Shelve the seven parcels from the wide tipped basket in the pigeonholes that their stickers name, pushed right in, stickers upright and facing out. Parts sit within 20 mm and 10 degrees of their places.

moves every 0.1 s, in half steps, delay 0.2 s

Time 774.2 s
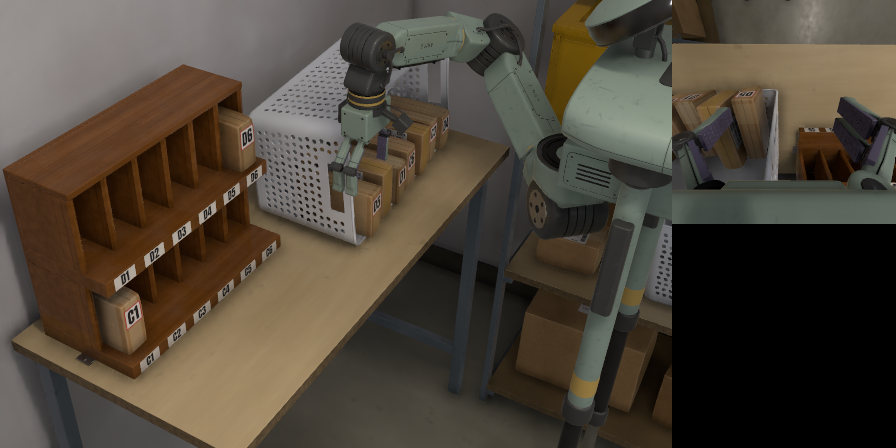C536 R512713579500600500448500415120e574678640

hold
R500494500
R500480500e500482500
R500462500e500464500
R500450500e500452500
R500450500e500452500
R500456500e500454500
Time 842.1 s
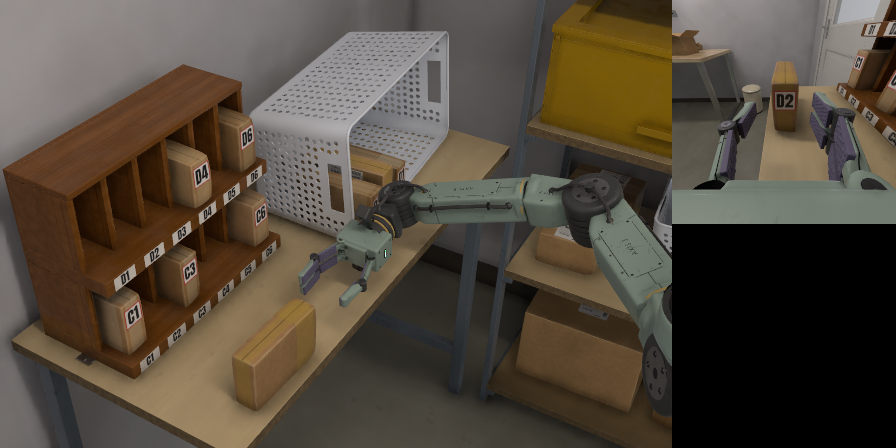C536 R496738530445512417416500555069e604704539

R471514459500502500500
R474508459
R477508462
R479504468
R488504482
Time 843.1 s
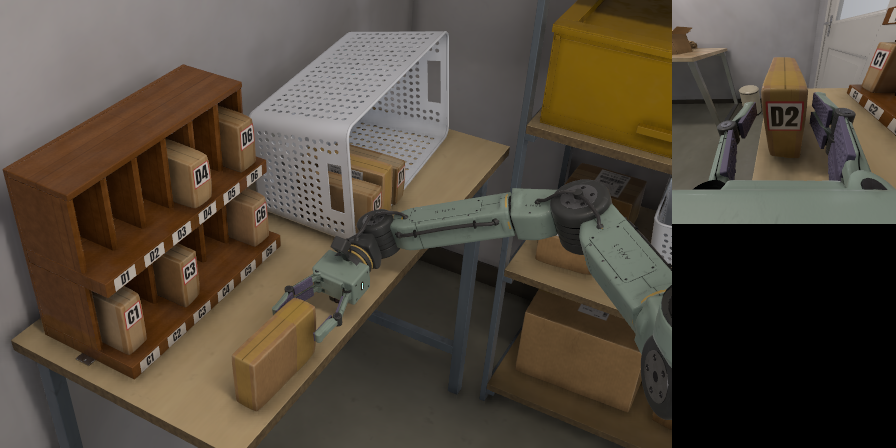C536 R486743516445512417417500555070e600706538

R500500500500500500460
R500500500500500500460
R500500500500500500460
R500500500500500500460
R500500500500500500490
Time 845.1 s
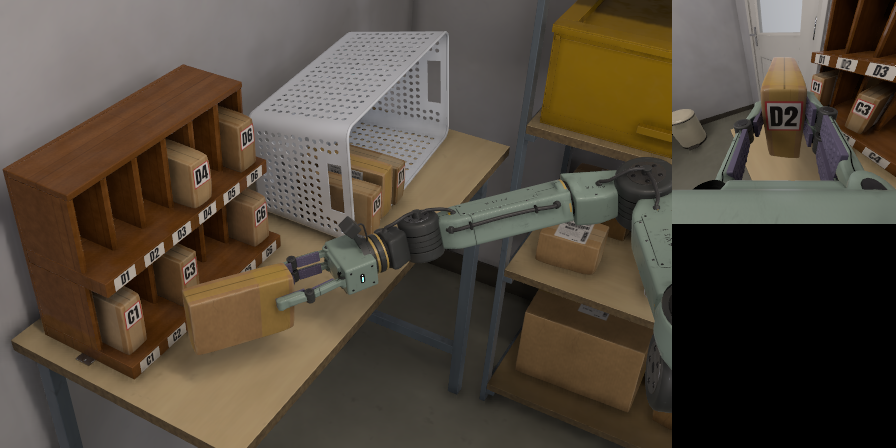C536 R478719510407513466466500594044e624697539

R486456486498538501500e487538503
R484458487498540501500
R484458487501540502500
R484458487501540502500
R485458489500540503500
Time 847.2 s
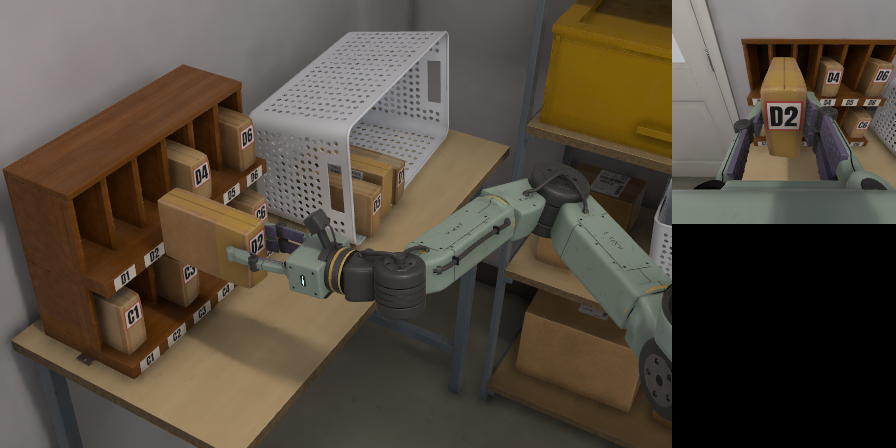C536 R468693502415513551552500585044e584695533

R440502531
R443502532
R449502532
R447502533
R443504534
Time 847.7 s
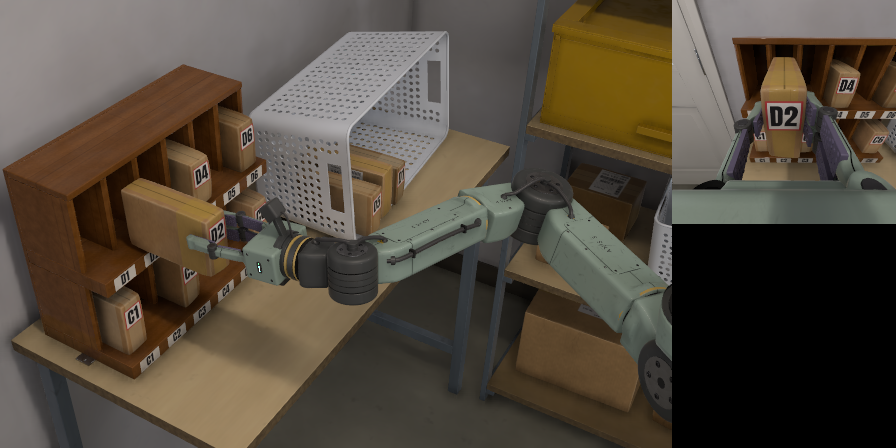C536 R452694510415513552552500585044e577696531

R437504537
R432504540
R430504545
R440504537
R452504530
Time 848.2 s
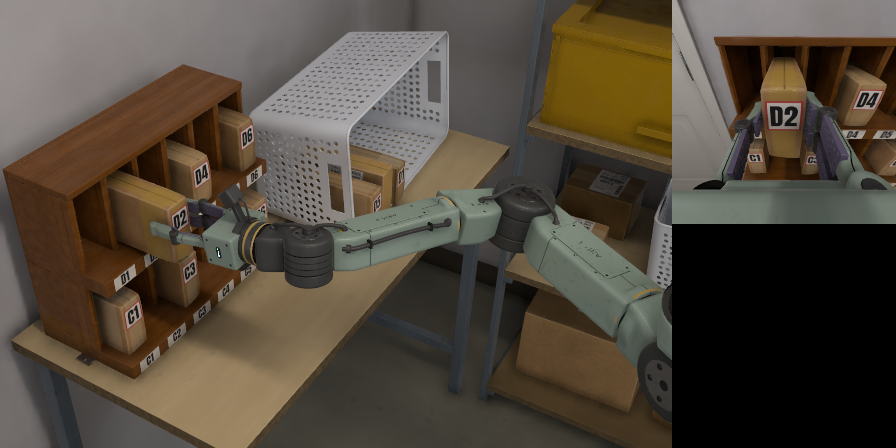C536 R437695520415513552552500585044e570697527

R465502521
R476502515
R488502507
R496500501
hold
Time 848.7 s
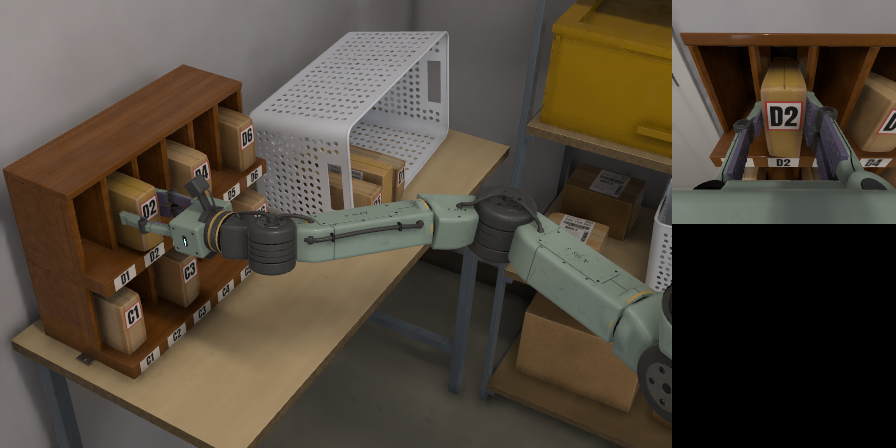C536 R425696527415512551552500585044e562698522

R500500500
R500500500500500497510
R500500500500500497505
hold
hold
R504500499
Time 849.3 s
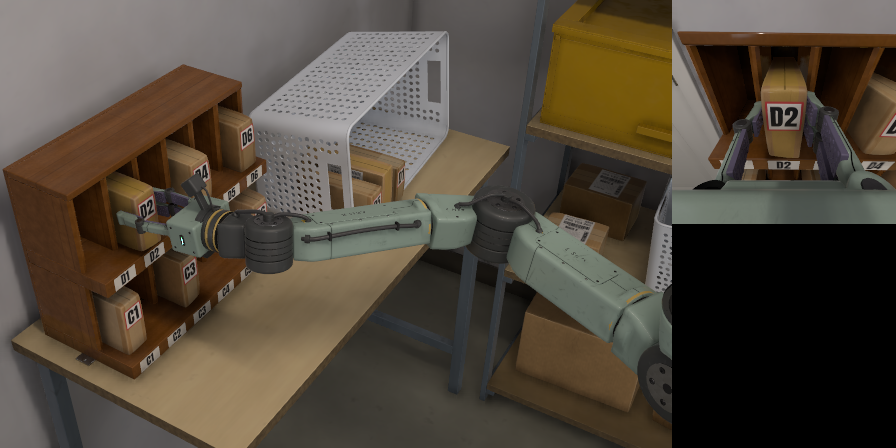C536 R424696527415513552552500585050e562698522

R524500485
R550500472
R580504465
R599508472
R607518500e588508547
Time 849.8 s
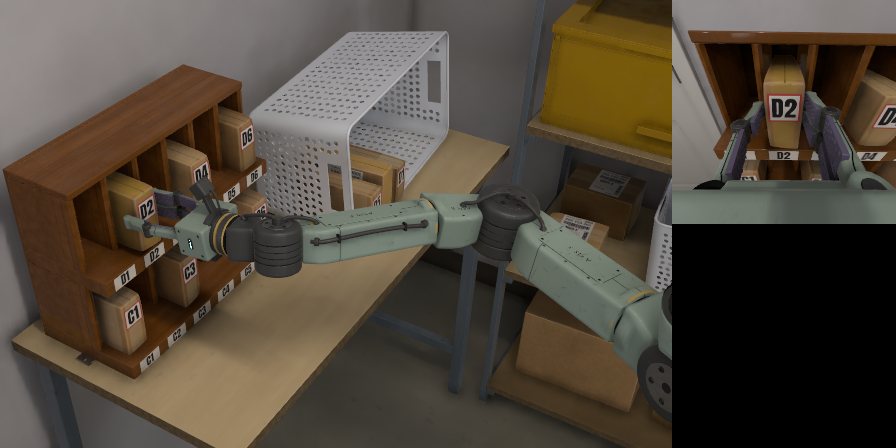C536 R429696524415513551552500586050e565698524

R604524531e601514546
R599532553500498500500e607520541
R599534561e616524536
R595532562e614520528
R595532564
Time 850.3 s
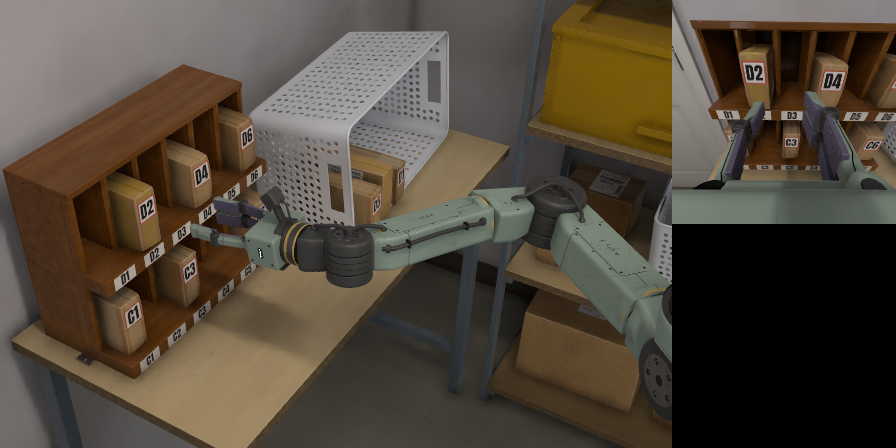C536 R455701527415513551551500586049e588701535

R594534563500498500500
R595534564
R598532565500498500500
R594532563
R596532563500498500500
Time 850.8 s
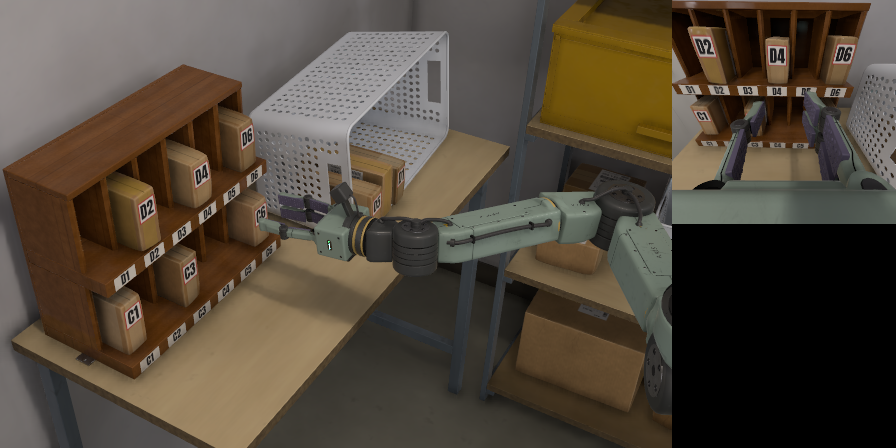C536 R479709543414512550550500586050e618707540

R596534563
R592530561
R595534564499498498500
R592534564
R590536568500498500500
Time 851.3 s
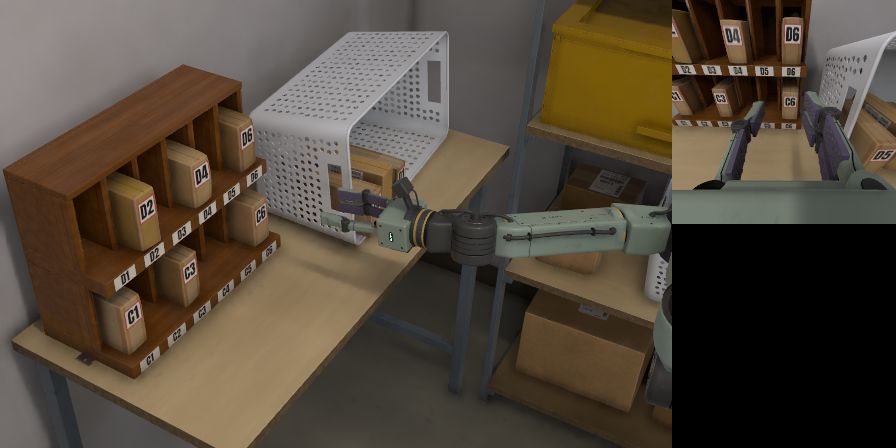C536 R504717558414512549549500587050e647712534

R583542572500498500500
R572550581500498500500
R555554585500496500500
R543558586
R529550572500498500500
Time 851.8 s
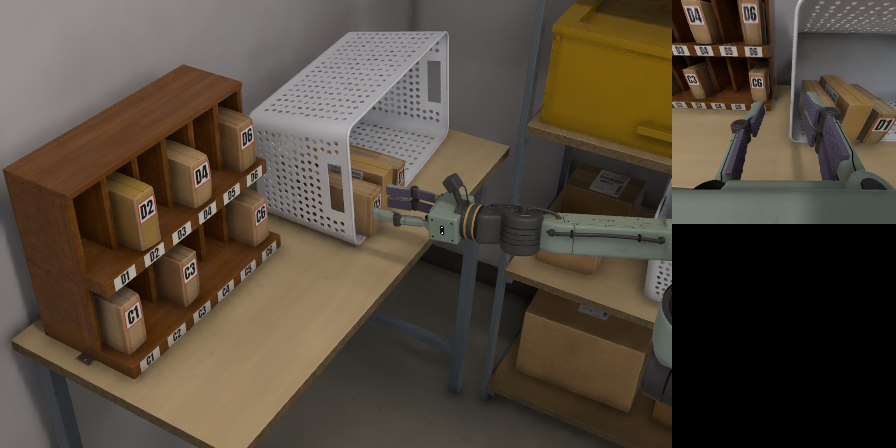C536 R525727576413512547547500588050e666715524

R515540553
R506520529
hold
R500500500500500500500
hold
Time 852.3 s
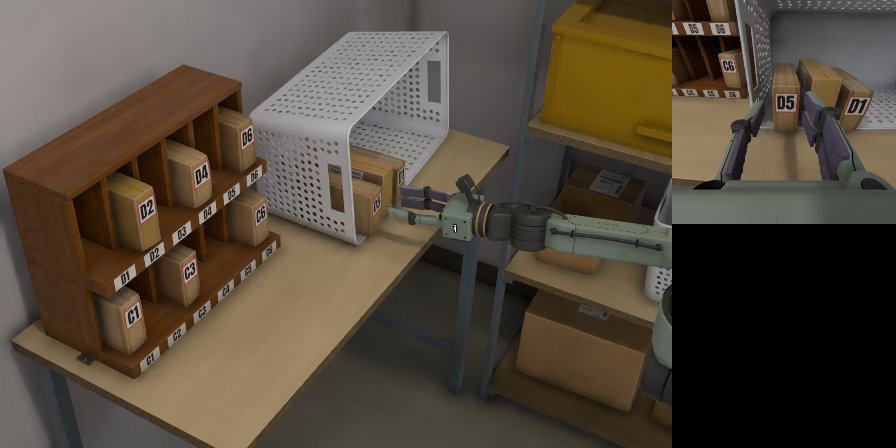C536 R532738592412512545545500589050e666720523

R500500500
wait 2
R482512510500500500504
R464524517
R455528521
R461518519
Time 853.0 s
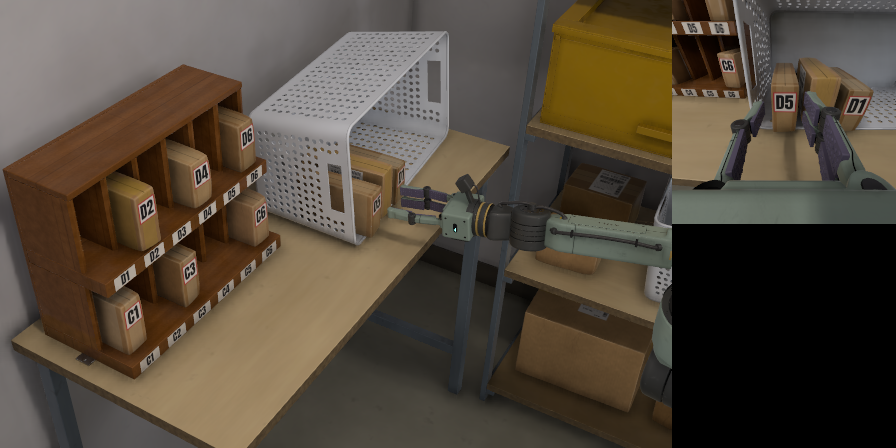C536 R531739593412512545545500589050e665721523

R464508519500500500500
R463506518
R464506517
R470506514
R482502510
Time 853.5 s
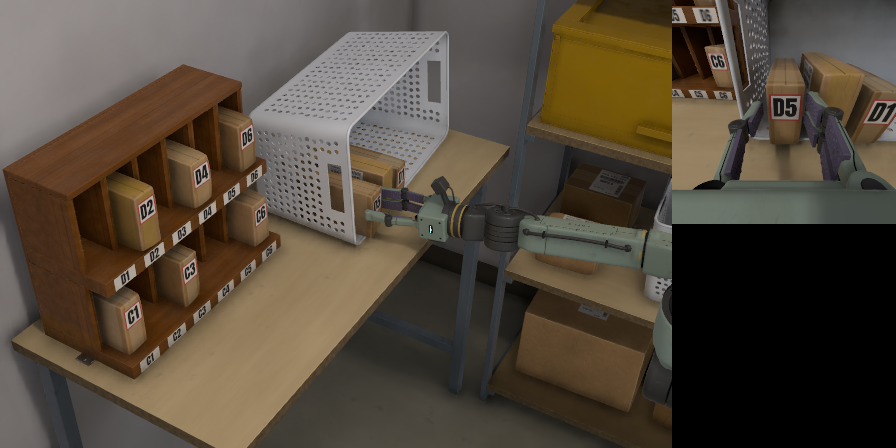C536 R521743598411512545545500589054e654724528

hold
hold
R500500500
R500500500500500500460
R500500500500500500460
R500500500500500500460
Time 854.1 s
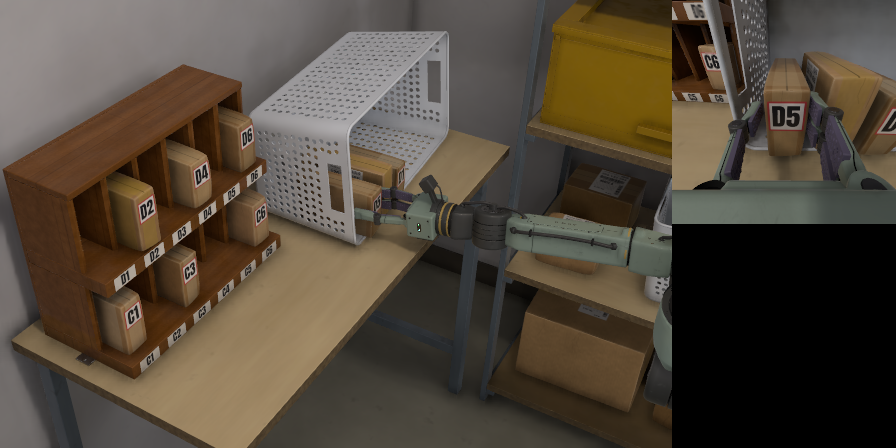C536 R516744600411512545545500589053e650725530

R500500500500500500460
R500500500500500500490
R500500500500500500490
R502498499500500500490
R519490492
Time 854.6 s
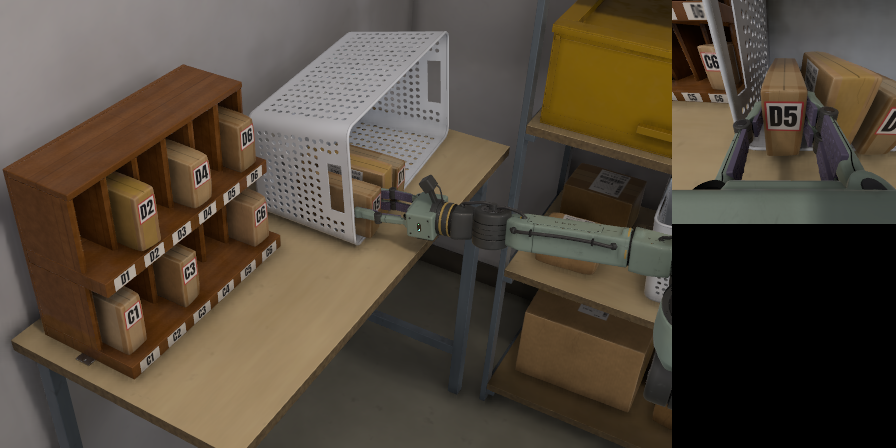C536 R516744600411512545545500589046e650725530

R540480482
R565472472
R579472463
R591472456
R597468451
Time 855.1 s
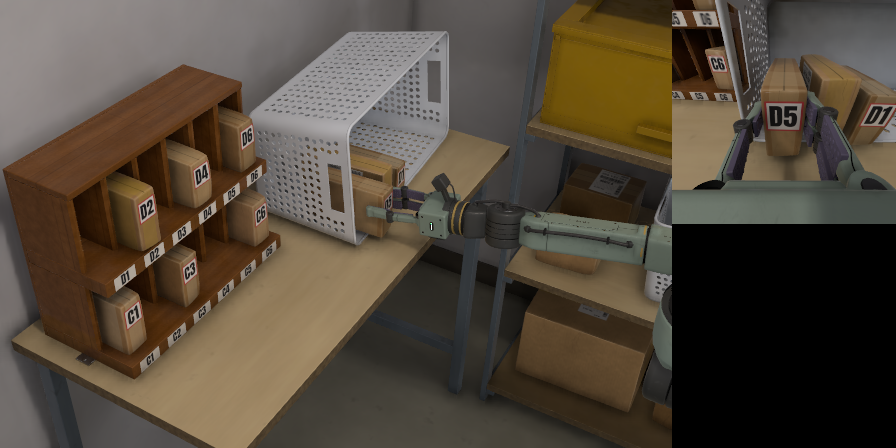C536 R526740596412513545546500589045e662720525

R600468448
R596466444500496500500
R569462433498484501500
R539456418500474503500
R500452412501468502500
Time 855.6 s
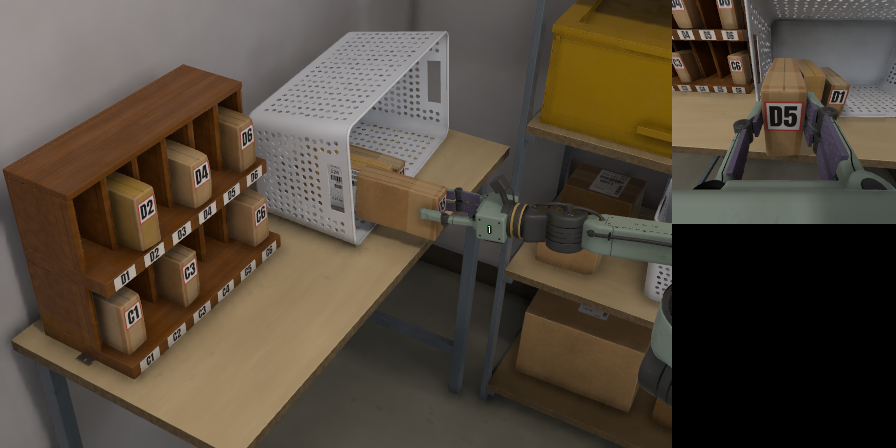C536 R550732583411513544544500590045e683710509

R465448414501472502500
R432446427
R414448446500500500500
R404448460501510502500e452480552
R401446462501516502500e440492560
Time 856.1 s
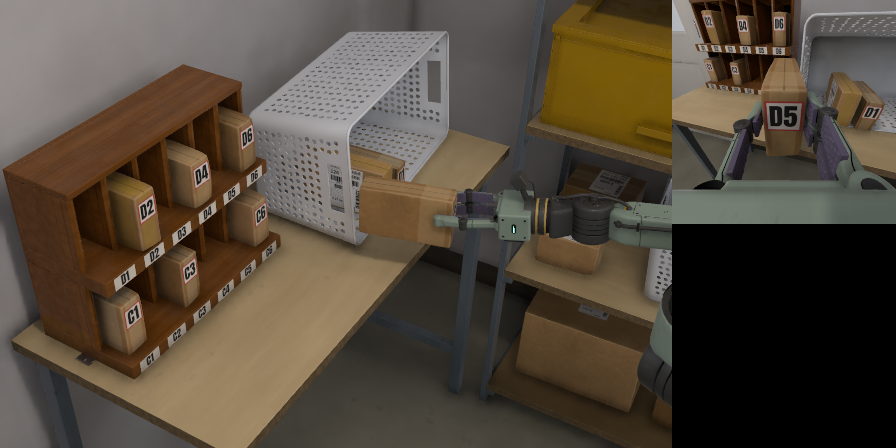C536 R546721564404513526526500597045e685701507

R402450467500516503500
R400448464500516503500
R398448465501516502500
R402450467501516502500
R402448467501516502500
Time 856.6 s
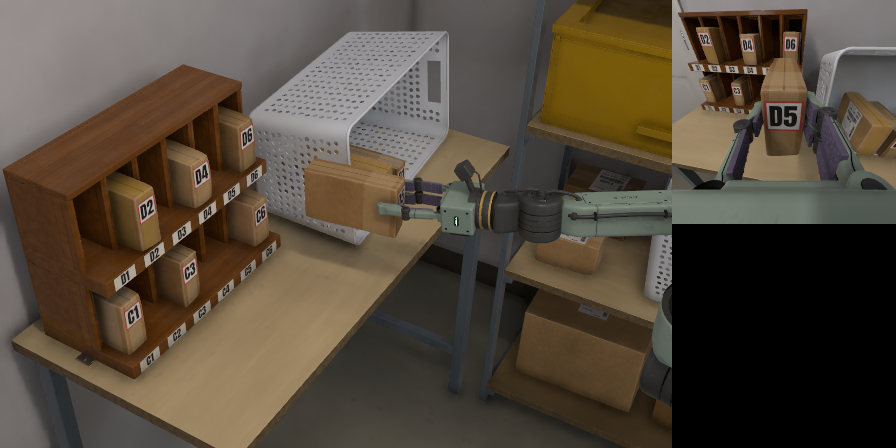C536 R519707553409513539539500592045e662694526

R406450468501516502500
R423458473501514502500
R442468478500510503500
R471482490
hold
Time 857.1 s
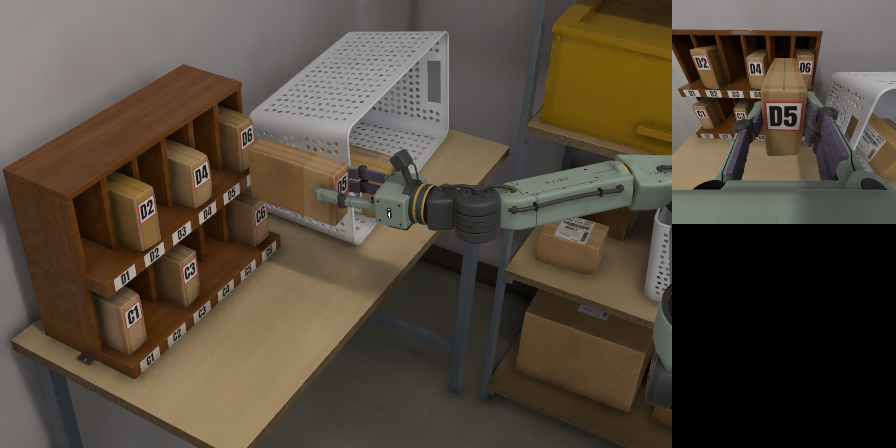C536 R498696546414513550550500586045e638686535

hold
R501500502
hold
hold
hold
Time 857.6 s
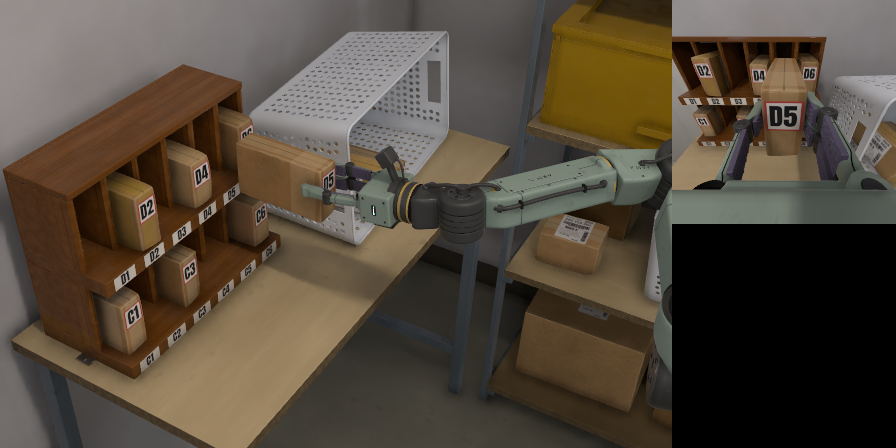C536 R494695545415513552552501585045e633685536

R476500515
R452502530501498502500
R437504537
R438504538
R440500537
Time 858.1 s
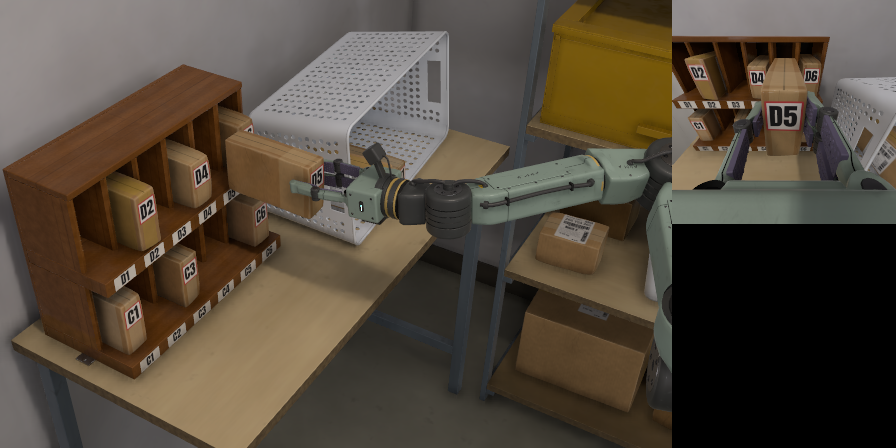C536 R488695549415512551552501586045e629685537

R441502536
R438504535
R435504538
R429504543
R425504547
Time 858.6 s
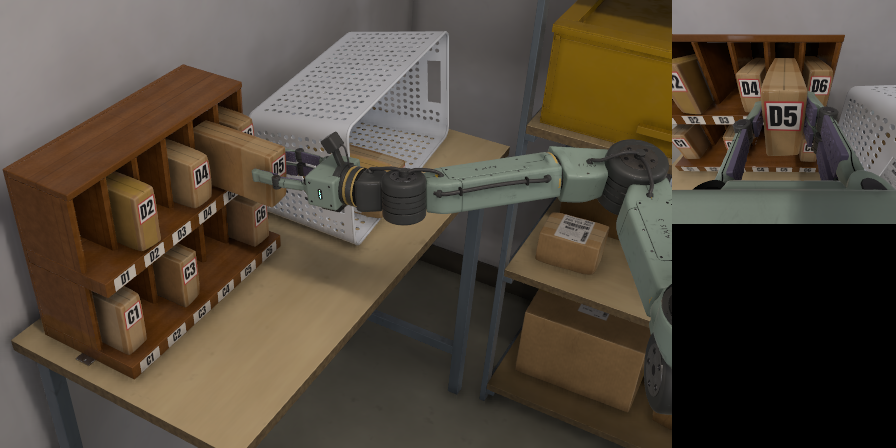C536 R472696558415512551551501586045e615687538

R429504543
R440504537
R455504527
R473502517
R488500507
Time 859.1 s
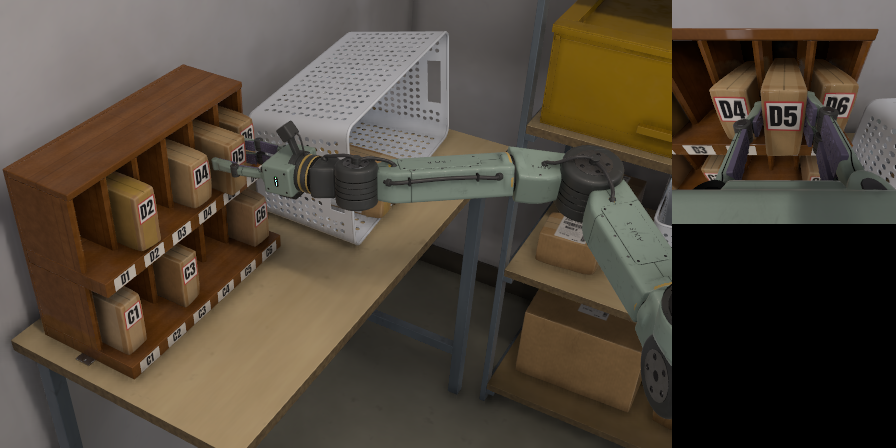C536 R453697570415512551551500586045e596689536

hold
hold
hold
R500502500500498500510
R498502501500498500505
R498502501500500500500
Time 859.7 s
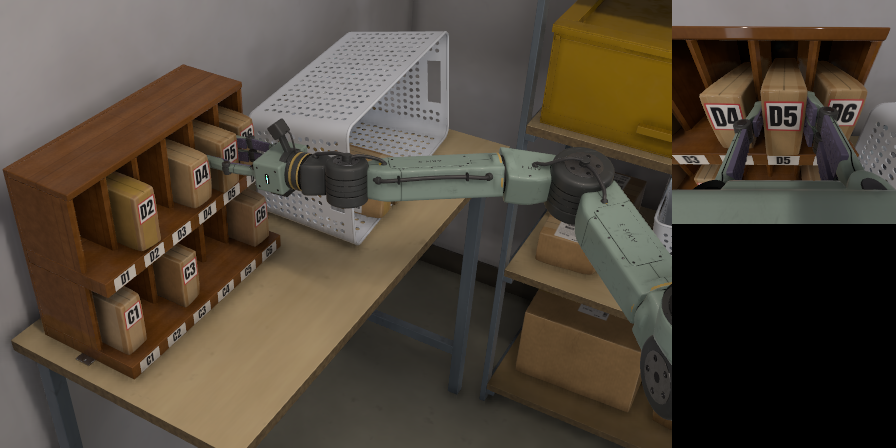C536 R452697570415512551551500586046e595689536

hold
R511500491
R533498478
R558500467
R582502458
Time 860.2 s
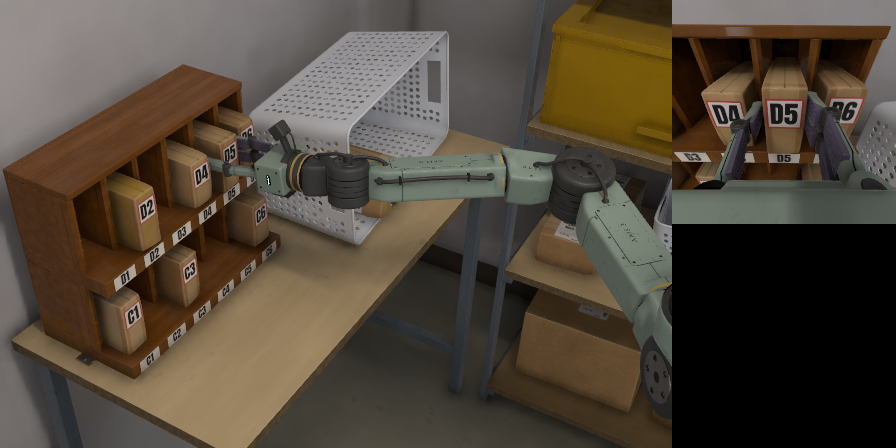C536 R453698569415512551551500586051e595689536

R593508459
R604518466
R601526484500498500500
R601534500
R600542514500498500500
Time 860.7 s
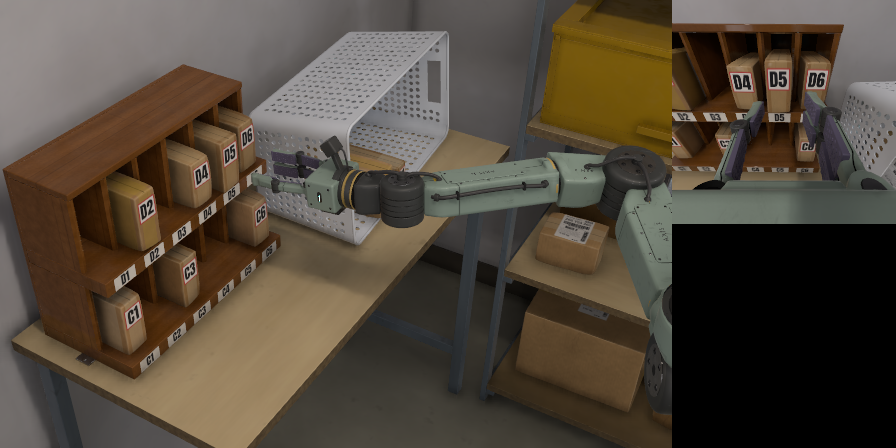C536 R476700560415512551551500586051e615690539

R599548525
R595552533500496500500
R591552534
R591552534
R590552537499498498500
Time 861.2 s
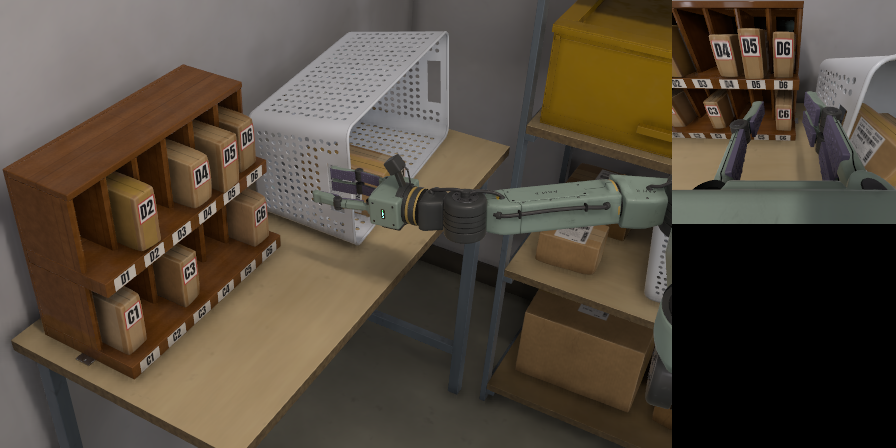C536 R503713566413512549549500587051e646701534

R589552545
R583548553500496500500
R578546563
R571544571
R565540579500498500500
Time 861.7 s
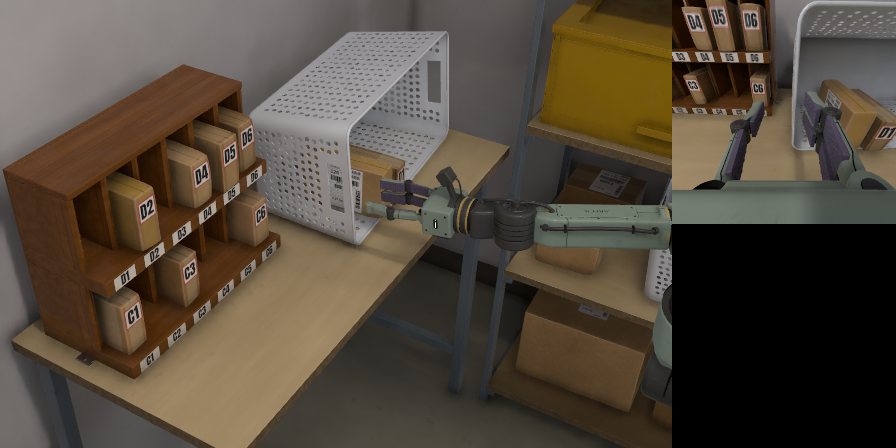C536 R523724576412512547547500588050e662708526

R557538585
R552536594
R546532597
R542528598500498500500
R540528599
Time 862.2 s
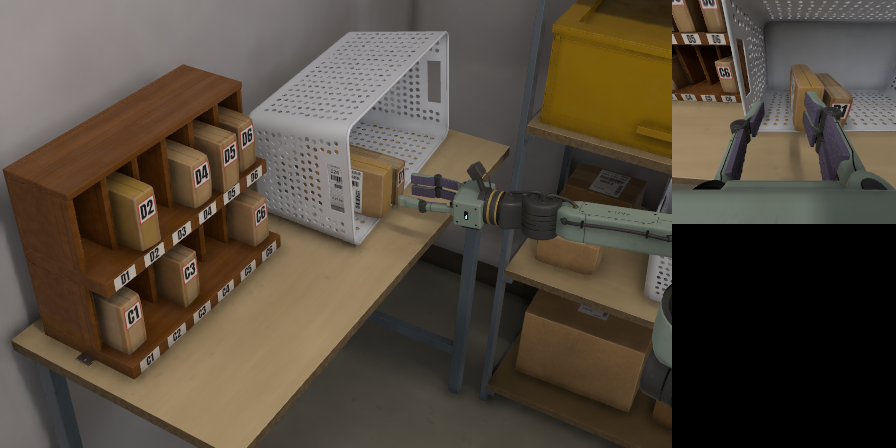C536 R538734597412512546546500589051e668714522

R536524587e471502519
R528520568e474500516
R517510543e482496512
Re493504504
hold
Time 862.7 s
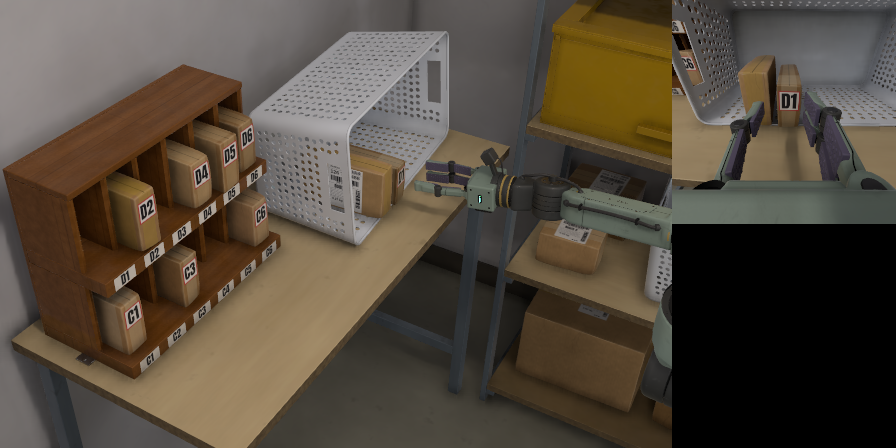C536 R547740619411512544545500589051e661717526

hold
hold
hold
R488510507
R473520515500502497500
R464524519
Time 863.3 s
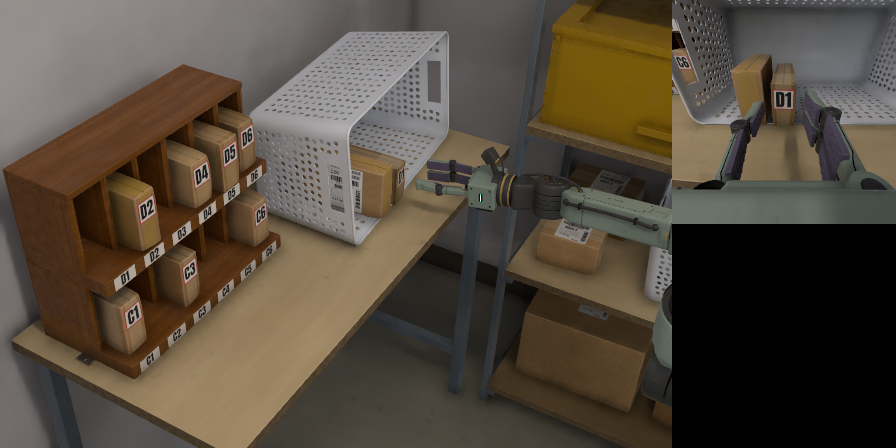C536 R547740620411512545545500589051e660718526

R466518518500502500500
R470512517
R472508516
R472504516
R470504514
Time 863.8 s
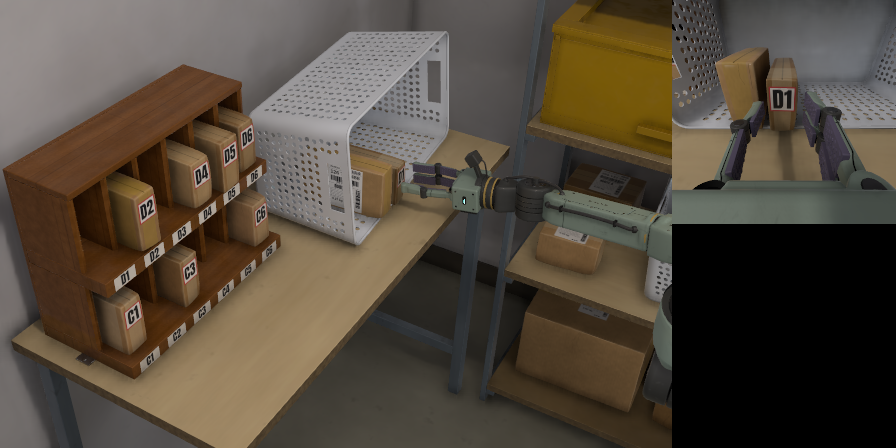C536 R540745624412512546546500589051e653721530

R472504513
R473504512
hold
R495500504
R500500500
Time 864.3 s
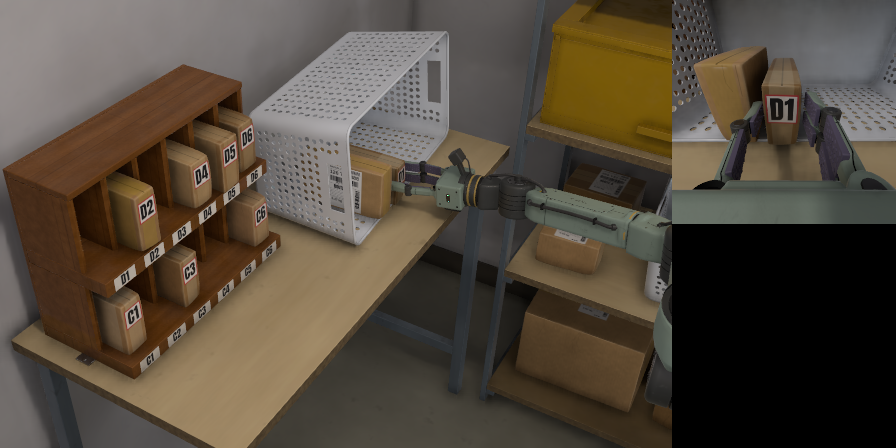C536 R532746628412512546546500589051e644722533

hold
R500500500500500500460
R500500500500500500460
R500500500500500500460
R500500500500500500460
R500500500500500500490
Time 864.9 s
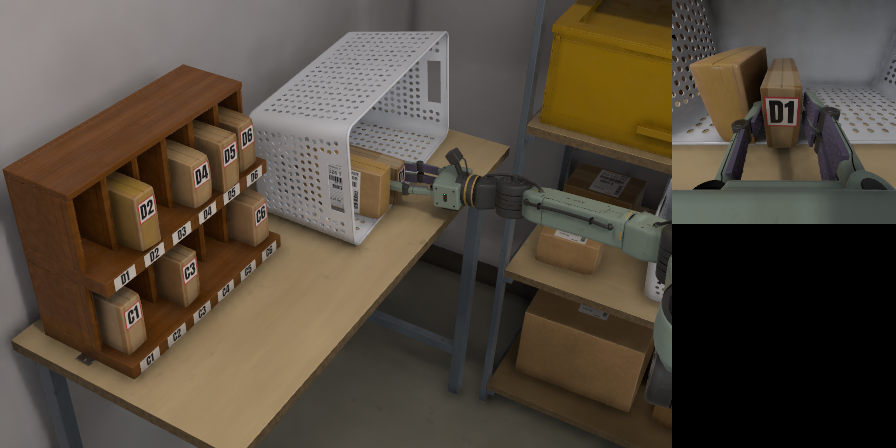C536 R532746628412512546546500589045e644722533

R500500500500500500490
R503498497500500500490
R517490489
R538480477
R563472466
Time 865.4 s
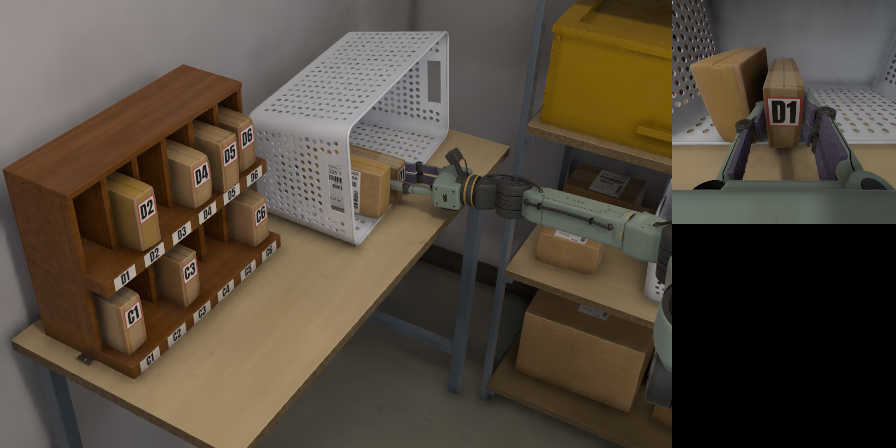C536 R532746628412512546546500589042e644722533

R579470458
R591470453
R600470448
R600470446
R596470441e584470435
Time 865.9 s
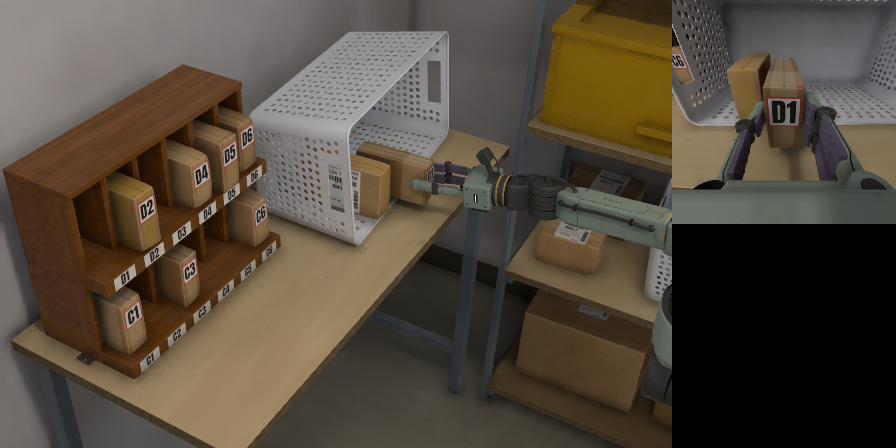C536 R548740619412513547547500588042e663717525

R567466427500492500500e571466439
R533466408500488500500e559468443
R490468397501482502500e536478462
R462472394501480502500e521478478
R449472397500478503500
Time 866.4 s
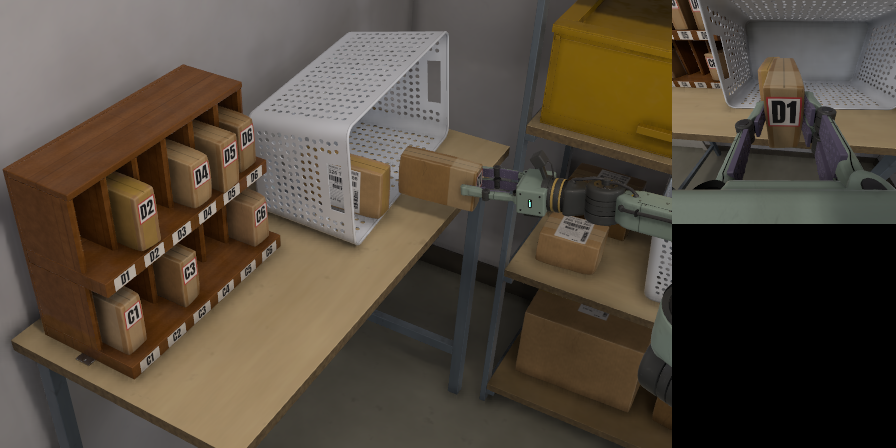C536 R567732602411513543544500590042e683709510

R443472394500480503500
R440470399501484502500
R435472403501488502500
R431474407500490500500
R428474409
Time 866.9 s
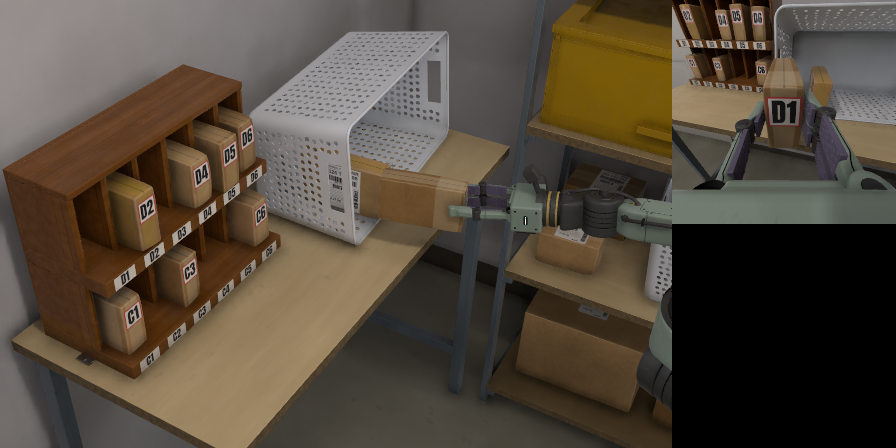C536 R553725573405513528528500596042e686703506

R421472414500498503500
R419474421500502503500
R415474422500506503500
R413474424501508502500e436498558
R414474428501508502500e427502563
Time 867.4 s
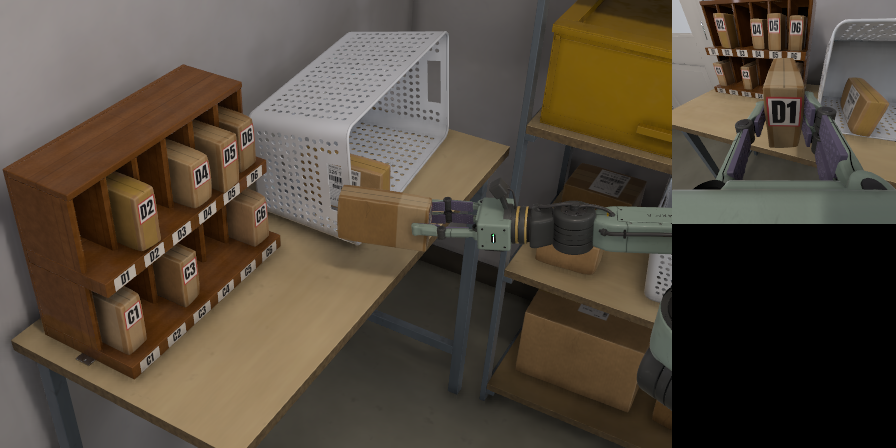C536 R536719553404513526526500596042e681700512

R410472426501506502500e406498568
R414476428501508502500e396496565
R412474425501508502500e379492564
R413474426498508501500e367488556
R413472426498508501500e356484546
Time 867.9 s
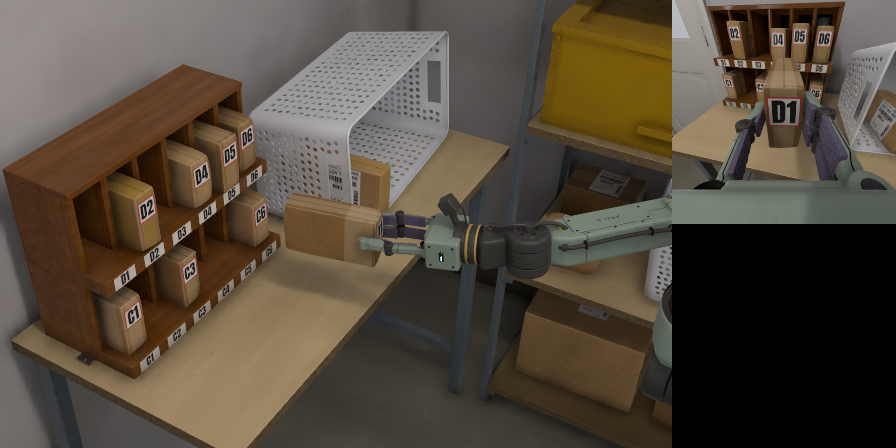C536 R511712532407513534535500594042e653697531

R414472428501508502500e348486533
R413474426501508502500e342480519
R412474428501508502500e340482505
R413472426501508502500e346482493
R414474428501508502500e353482479
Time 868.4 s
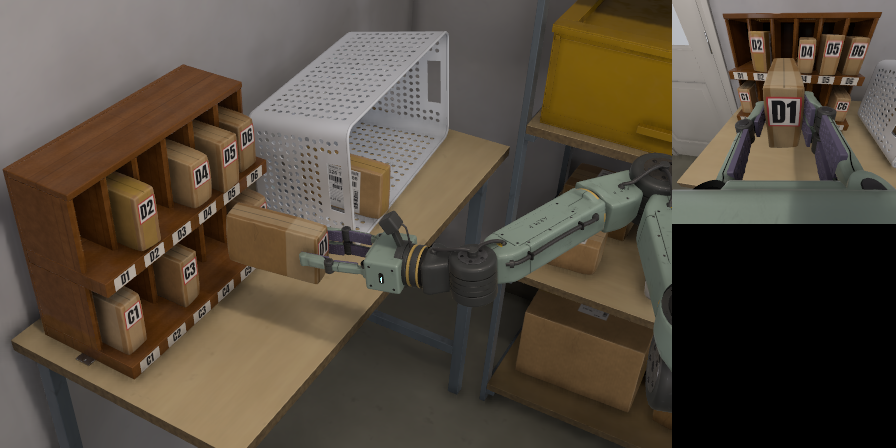C536 R491706515410513541541500591042e622693539

R413472426501508502500
R413474426501508502500
R416474430500508503500
R430478441500508503500
R449484457
